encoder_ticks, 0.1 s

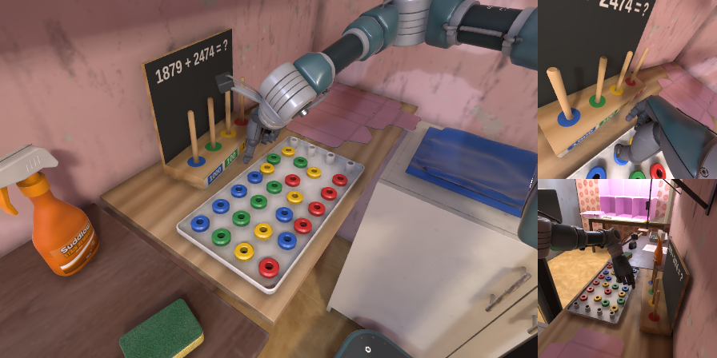R joints 87 16 -106 100 -130 92 -35, 555 32 69, 19 20 -96, 64 -76 -3, 30, tips 15 15 125, 15 77 126, 6 44 74, -10 40 66, -21 39 59. Torso joints 689. Camera 170 425 457, 48 -59 -65, -74 -67 6
3044,2231,846,3189,570,3092,1651,30,15,15,125,15,77,126,6,44,74,-10,40,66,-21,39,59,689

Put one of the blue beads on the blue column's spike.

3011,2150,841,3187,542,3162,1775,24,15,19,124,15,74,125,6,44,73,-10,40,66,-21,40,59,689
